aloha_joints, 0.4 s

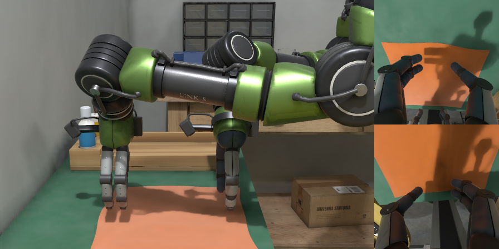R joints -41 -1 102 33 -78 123, 358 95 44, 0 0 -100, 12 -99 0, 56, tips 0 -37 146, 12 36 147, -12 36 147. L joints -4 11 87 39 -89 104, 546 117 44, 0 0 -100, 12 -99 0, 55, tips 0 37 146, 12 -36 146, -12 -35 147. Torso joints 675. Base. Camera 330 826 352, 13 -96 -25, -99 -14 0
[-0.073, 0.200, 1.512, 0.682, -1.553, 1.809, 0.44, 0.000, 0.037, 0.146, 0.012, -0.036, 0.146, -0.012, -0.035, 0.147, -0.712, -0.017, 1.775, 0.574, -1.355, 2.154, 0.44, 0.000, -0.037, 0.146, 0.012, 0.036, 0.147, -0.012, 0.036, 0.147, 0.675, 0.000, 0.000, 0.000]

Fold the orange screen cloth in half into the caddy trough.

[-0.075, 0.206, 1.444, 0.684, -1.503, 1.771, 0.44, 0.000, 0.037, 0.146, 0.012, -0.036, 0.147, -0.012, -0.036, 0.147, -0.706, -0.016, 1.711, 0.585, -1.306, 2.113, 0.45, 0.000, -0.037, 0.146, 0.012, 0.036, 0.147, -0.012, 0.036, 0.147, 0.675, 0.000, 0.000, 0.000]
